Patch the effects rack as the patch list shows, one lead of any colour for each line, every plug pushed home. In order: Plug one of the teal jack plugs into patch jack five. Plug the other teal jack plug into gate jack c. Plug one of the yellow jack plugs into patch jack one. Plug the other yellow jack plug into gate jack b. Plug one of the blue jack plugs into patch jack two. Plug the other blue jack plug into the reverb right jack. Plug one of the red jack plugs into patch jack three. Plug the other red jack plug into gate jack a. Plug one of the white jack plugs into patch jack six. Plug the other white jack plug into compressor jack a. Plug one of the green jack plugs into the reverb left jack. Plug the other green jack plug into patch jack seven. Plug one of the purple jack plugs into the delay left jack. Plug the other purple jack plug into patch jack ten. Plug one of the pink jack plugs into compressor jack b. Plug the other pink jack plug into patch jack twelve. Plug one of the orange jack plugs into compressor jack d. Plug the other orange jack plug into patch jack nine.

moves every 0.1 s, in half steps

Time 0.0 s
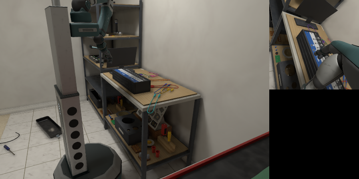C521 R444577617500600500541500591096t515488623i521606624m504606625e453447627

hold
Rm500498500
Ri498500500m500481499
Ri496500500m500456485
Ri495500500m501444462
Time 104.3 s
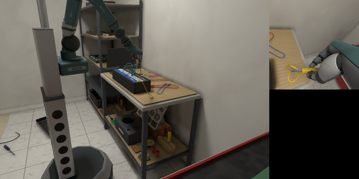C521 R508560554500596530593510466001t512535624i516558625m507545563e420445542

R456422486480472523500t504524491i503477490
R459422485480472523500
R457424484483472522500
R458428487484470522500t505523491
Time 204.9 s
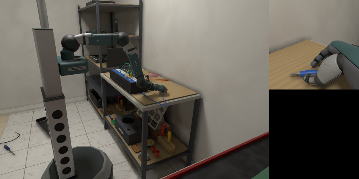C521 R565631594545560566587490451013t516526624i515565625m506544574e483524563

Rt501514497i502488497
R504506499t499514496i501489497m500500497
Rt499511497i501492498m500500497
Rm500500497
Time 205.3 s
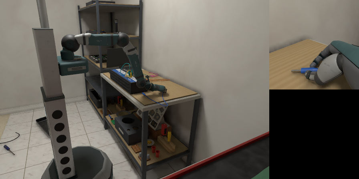C521 R565632595544560566587490451002t518534623i516558623m507544571e483525563

Ri501492498m500500497
Rt498510497m500500497
Ri501492497m500500497
Ri501491497m500500497
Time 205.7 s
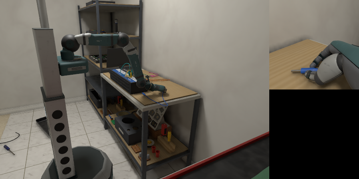C521 R565632595545560566587489451002t518534623i516557624m507544566e483525563

R503504499504502501500t498511497m500500497
R504504495513508504500m500500497
R506506494522512503500
R506508494527512496500
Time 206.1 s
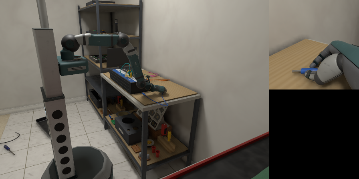C521 R566632594547554570584496446002t518533624i516557624m507544563e483526563

R504508495526510492500m500501499
hold
R501504496
hold
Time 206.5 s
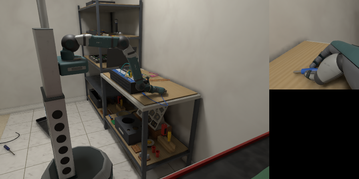C521 R566632594551546573582498443002t518533624i516556623m507545563e483530563

hold
R503506497
R503508497
hold
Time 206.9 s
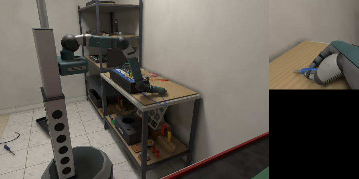C521 R566632594551546573582498443002t519533624i516556623m507545563e483530563

hold
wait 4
Rt498506499i501496499
Rt501500500i500499500
Rt499500500i500499500
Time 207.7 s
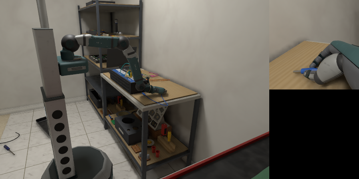C521 R566632594551546573582498443003t521533624i516557624m507545563e483530562

Rt499501500i500499500
hold
hold
R500504500t498501499i500500499
